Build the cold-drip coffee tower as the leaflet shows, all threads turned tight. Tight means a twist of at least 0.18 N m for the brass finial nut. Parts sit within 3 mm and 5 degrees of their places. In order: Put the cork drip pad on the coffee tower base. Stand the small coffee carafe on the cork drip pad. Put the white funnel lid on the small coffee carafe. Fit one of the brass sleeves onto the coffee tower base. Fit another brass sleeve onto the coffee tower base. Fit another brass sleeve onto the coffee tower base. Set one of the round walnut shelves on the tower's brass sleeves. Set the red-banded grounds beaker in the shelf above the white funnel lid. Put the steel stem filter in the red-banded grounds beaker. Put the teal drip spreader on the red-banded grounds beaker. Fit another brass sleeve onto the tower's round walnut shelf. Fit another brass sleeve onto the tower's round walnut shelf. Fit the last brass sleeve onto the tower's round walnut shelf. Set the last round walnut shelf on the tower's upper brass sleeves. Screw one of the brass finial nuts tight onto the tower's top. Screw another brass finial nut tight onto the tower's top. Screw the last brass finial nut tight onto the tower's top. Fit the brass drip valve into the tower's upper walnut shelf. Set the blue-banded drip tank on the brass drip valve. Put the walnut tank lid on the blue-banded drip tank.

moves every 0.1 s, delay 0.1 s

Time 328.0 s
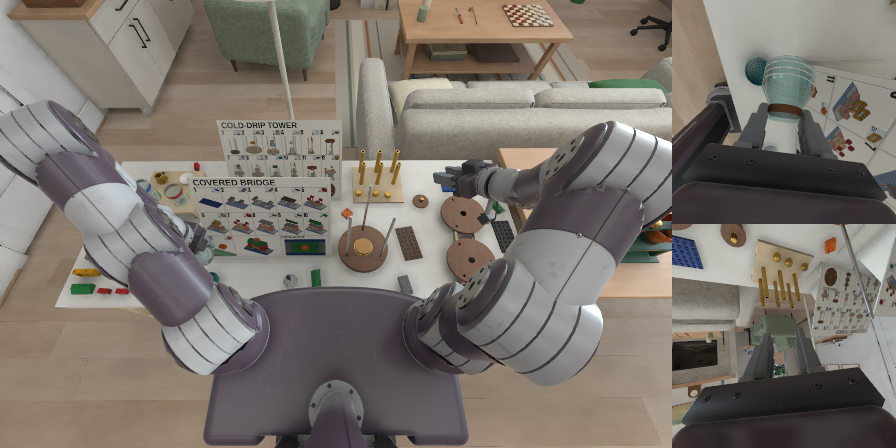C562 R571643362461564566414500449032e569552288 L404688321512599503513495599044e408564308 E500562

L498485496496481490500
L501490500500483491500e492499490
L502490502502484491500
L502490502503483491500e492498489
L502491502503484491500
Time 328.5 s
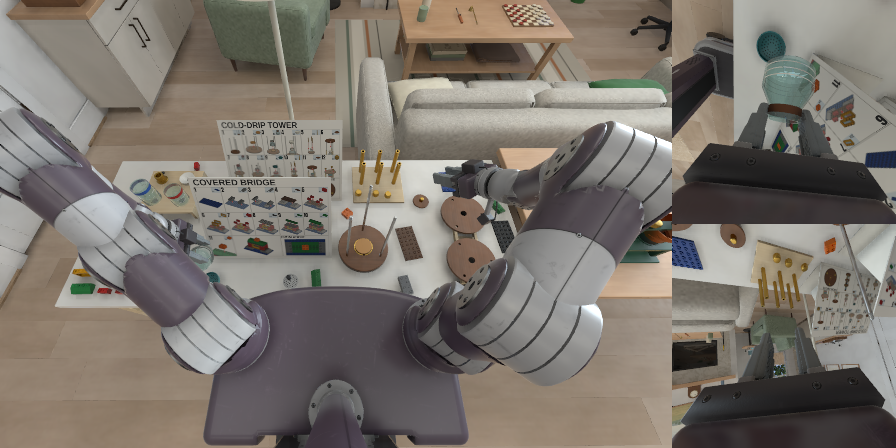C562 R571643362461564566414500449032e569553289 L404684320527596506483498598044e405563304 E500562

L502490501503484491500
L502490501503484492500
L502490502504484492500
L502490502505484492500
L501490502505484492500
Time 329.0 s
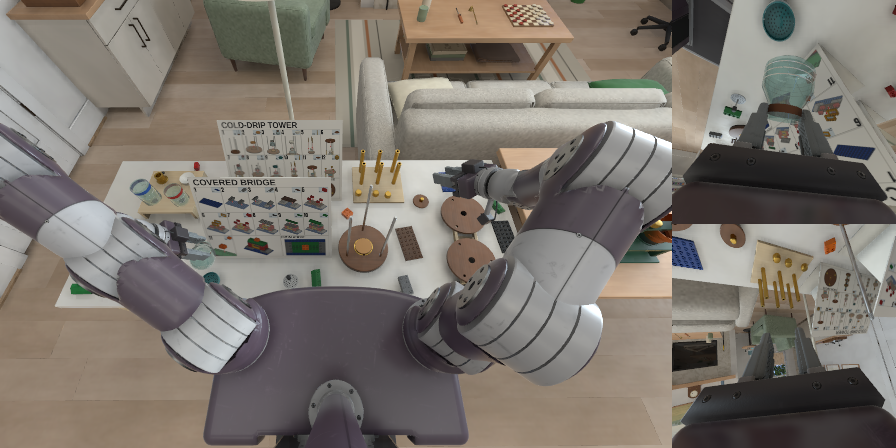C562 R571643362461564566414500449032e569553289 L405679322538590523454497589044e401562297 E500562

L501490502506484492500e492500487
L501490502506484492500
L501490502506484493500e493500487
L500490502507484493500e493500487
L500490502508484494500e493500487
